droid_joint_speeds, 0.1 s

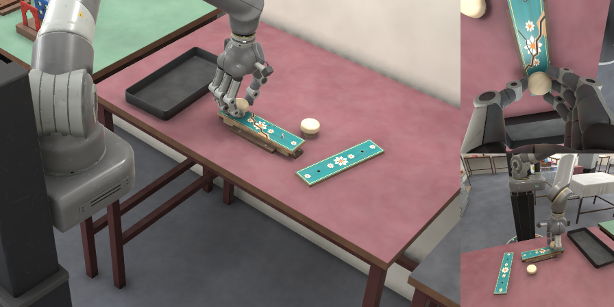R joints -46 65 -56 94 44 68 139, 642 86 870, 0 0 -100, -99 16 0, 42, tips 0 -29 175, 30 25 177, 0 36 179, -30 25 177. Torso joints 809. Base. Camera -555 -960 1988, 58 52 -63, 69 -73 3

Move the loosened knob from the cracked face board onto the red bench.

[0.26, -0.31, 0.48, 0.02, -0.38, -0.40, -1.80, 0.82, 0.000, -0.019, 0.008, 0.000, 0.000, 0.000, 0.000, 0.000, 0.000, 0.000, 0.000, 0.000, 0.000, 0.000, 0.000, 0.00]
